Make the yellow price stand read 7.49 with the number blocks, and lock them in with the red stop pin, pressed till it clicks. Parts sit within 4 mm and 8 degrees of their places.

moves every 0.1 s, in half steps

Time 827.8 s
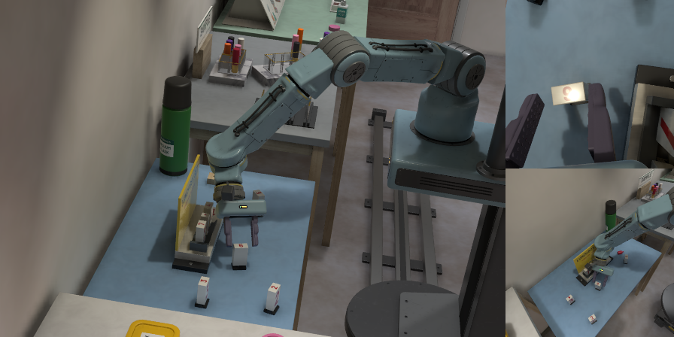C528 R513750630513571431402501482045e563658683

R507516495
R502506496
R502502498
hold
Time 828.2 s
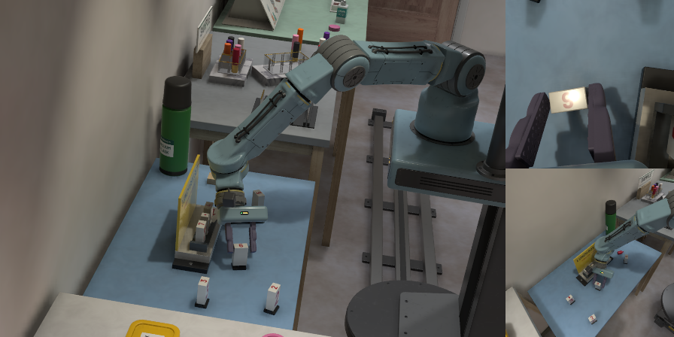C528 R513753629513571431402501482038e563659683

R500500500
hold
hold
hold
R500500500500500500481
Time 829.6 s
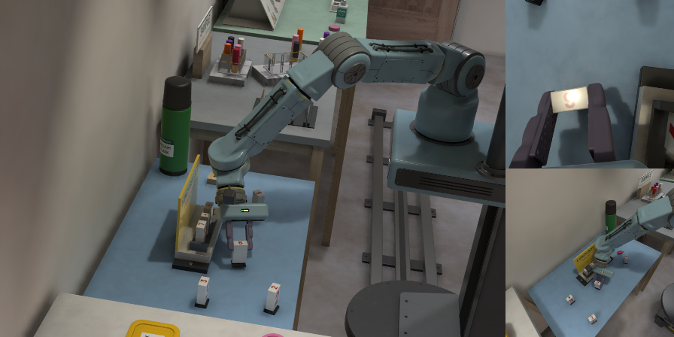C528 R513749629512571431401501484029e563657683

R496458516500522500500
R494472524500532498500
R493482527500536500500
R491490529500538500500
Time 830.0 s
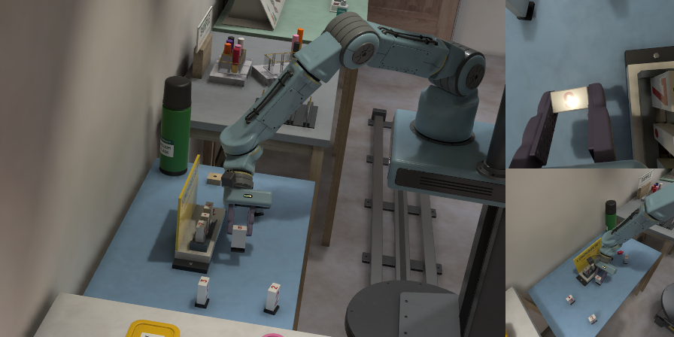C528 R512744634495571430400501508029e566646684

R493496529500538500500e516470496
R493498529502538500500
R493498527502538500500
R493498527500538500500
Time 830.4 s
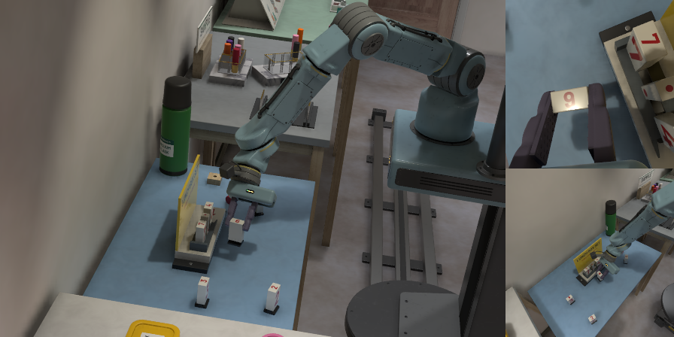C528 R510743641475572435407501536029e570640683

R493498529500538500500
R493496529500536500500
R493498527500536500500
R493498529500538500500
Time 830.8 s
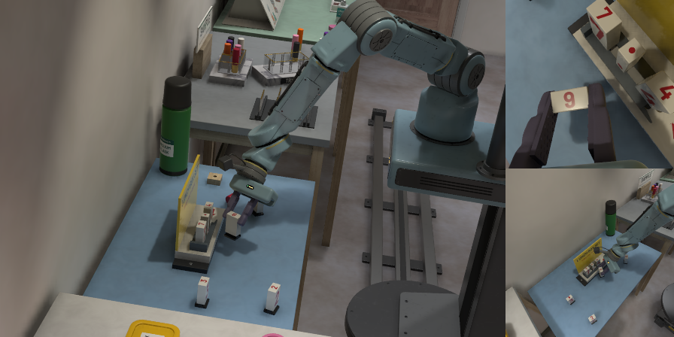C528 R509743647458572445421501561029e573637681

R495496530500538500500
R495496530500538500500
R495498530500536500500
R495498532500538500500
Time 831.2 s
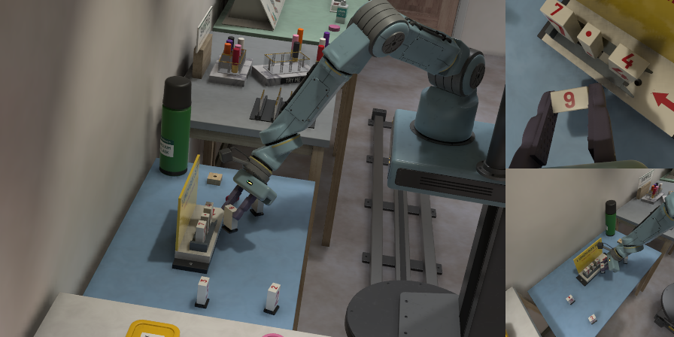C528 R507742654444572459441501581029e579635676

R495498532500538500500
R497498530500538500500
R497498530500538500500
R497498532502536500500
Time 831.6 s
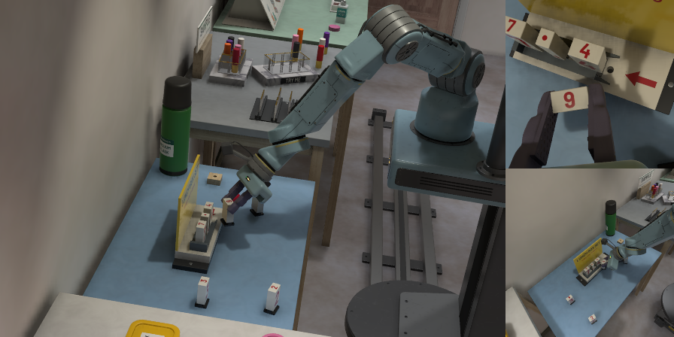C528 R507742660436572474464501593029e585636670

R495498532502536500500
R495496532500538502500
R497498532500538502500
R495500532500536500500
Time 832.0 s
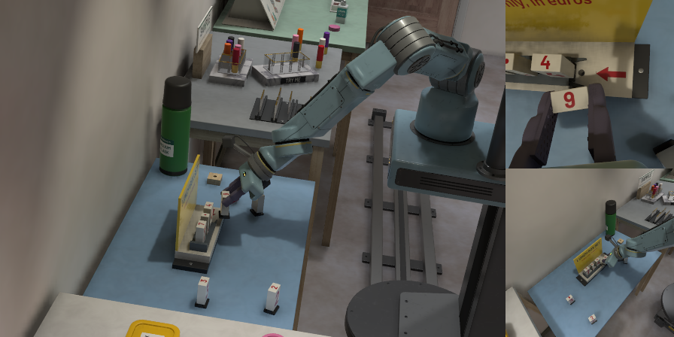C528 R506741668431572496495501600029e591640663

R483504533500536500500
R473510532500534500500
R472512521500520500500
R477510510
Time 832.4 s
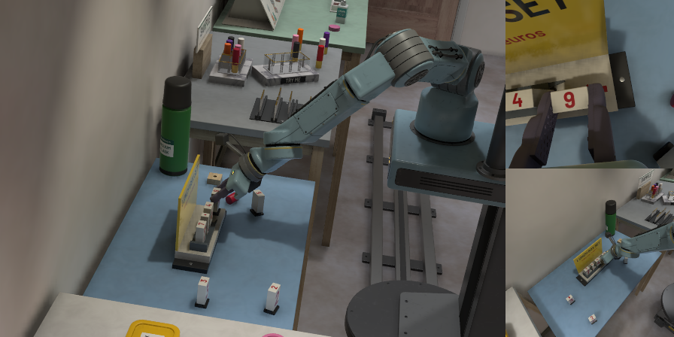C528 R501743674431572510514501599029e591645661

R488506503
R498502502502500500500
R500500500
R500500500500500500500
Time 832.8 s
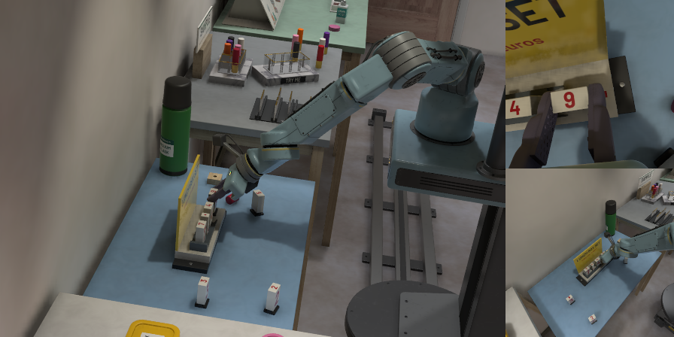C528 R499744674431572510515500599029e590647661

hold
R498504500
R498512498
R498512496
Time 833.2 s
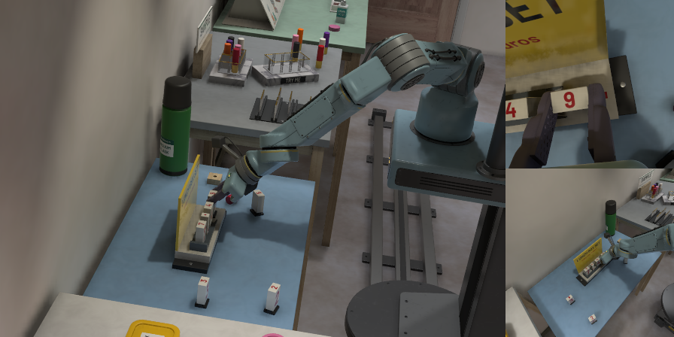C528 R499745674431572510515500599029e589648661

R500508496
R498508498
hold
hold
R500500500
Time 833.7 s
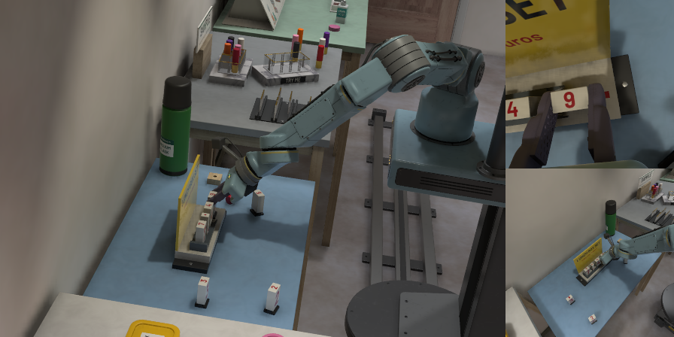C528 R499745674431572510515500599029e590649660

hold
hold
hold
R500502500500500500510
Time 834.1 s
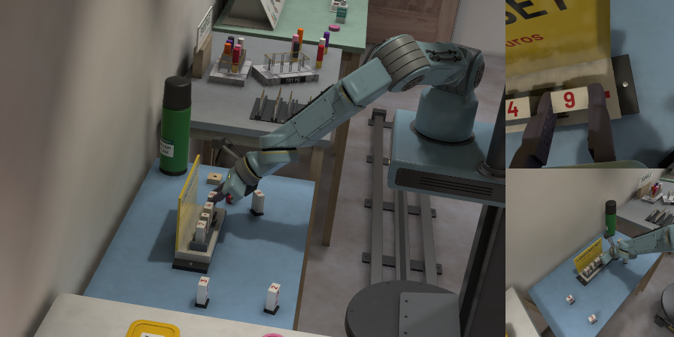C528 R499745674431572510515500599029e590648660

R500502500500500500506
hold
hold
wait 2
R502500502
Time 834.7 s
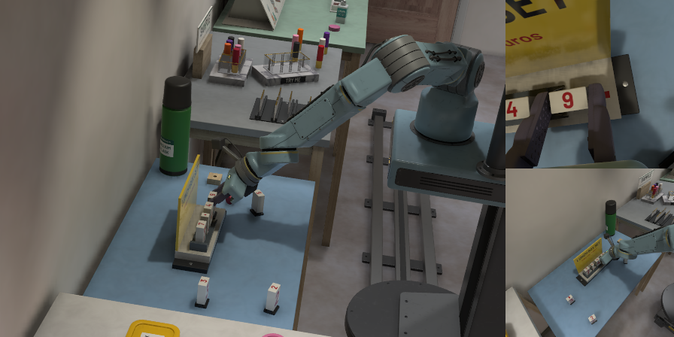C528 R499745674431572510515500599035e590649660

R504498504
R512488501
R520478500
R526472504500492500500
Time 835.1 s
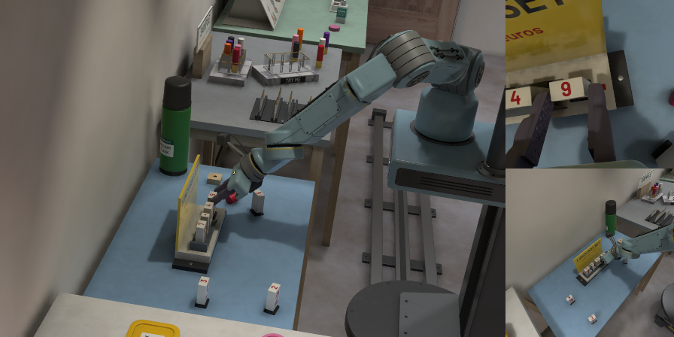C528 R502743674431572510515500599035e592646660

R527474515500482500500
R519490528500472500500
R509508535500464500504
R504516539500462500500
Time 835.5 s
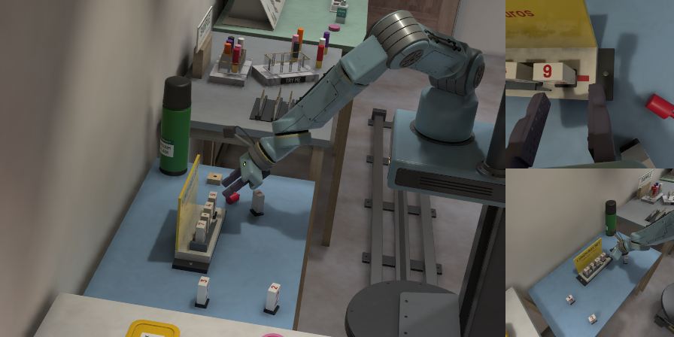C528 R506741680431572494491500600039e588638666

R505514537500462500500
R507516537498462500500
R506516539498460500500
R504516541500460502500
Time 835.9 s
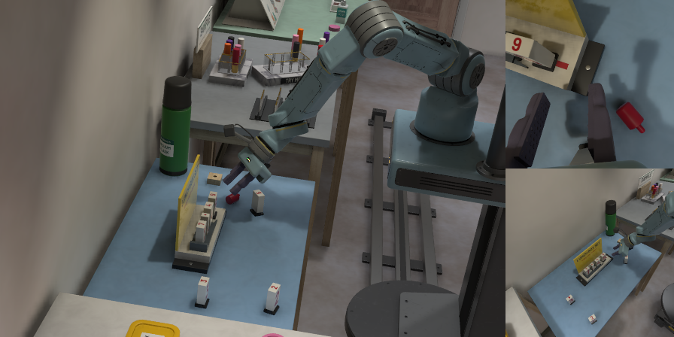C528 R507744687435572476466501594039e577637677

R506516539500462502500
R506516539500462500500
R506516539500462500500
R506518541500462500500
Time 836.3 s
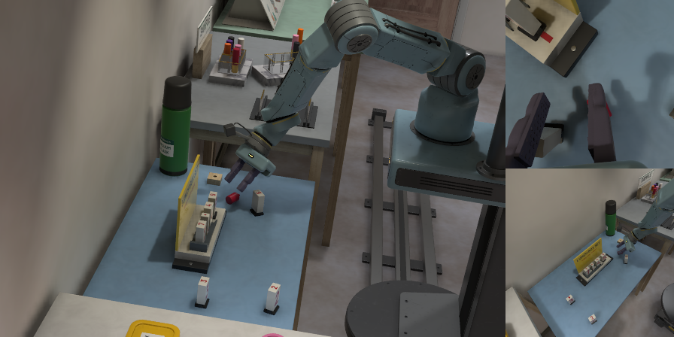C528 R509747696444571457440500580039e566640688

R506520539500464500500
R505524531500472500500
R504524520500480500500
R501516508
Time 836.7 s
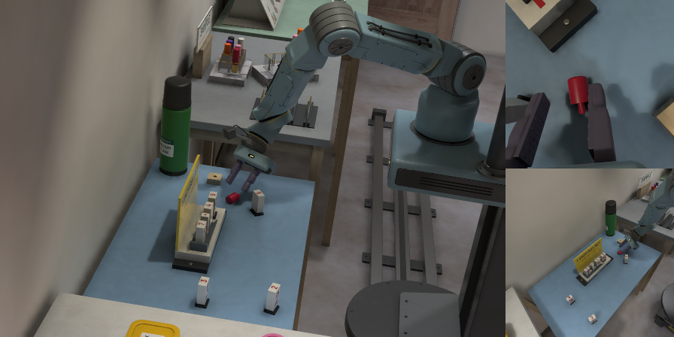C528 R510752702454571446424500565039e559645696

hold
R500500500500500500500
hold
R498502500
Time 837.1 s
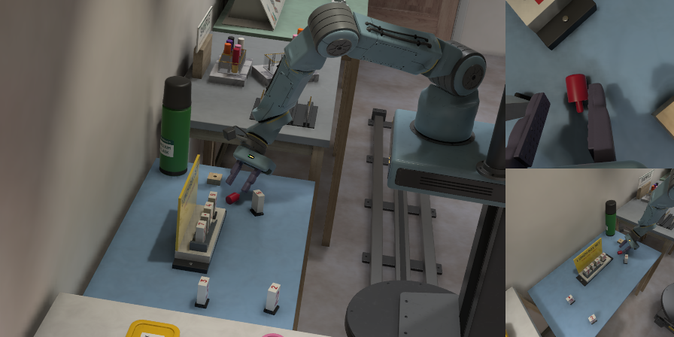C528 R510753703455571445423501564039e558646697

R497512494
R495524489
R493530485500502500500
R495532485498502500492
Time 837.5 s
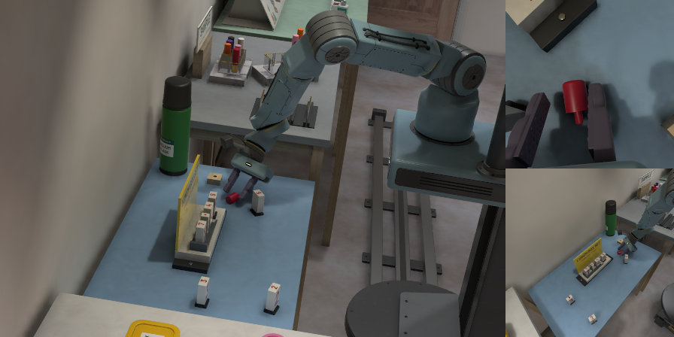C528 R509758700455571446424501565039e557650696

R497524488
R499516492
hold
R500502498
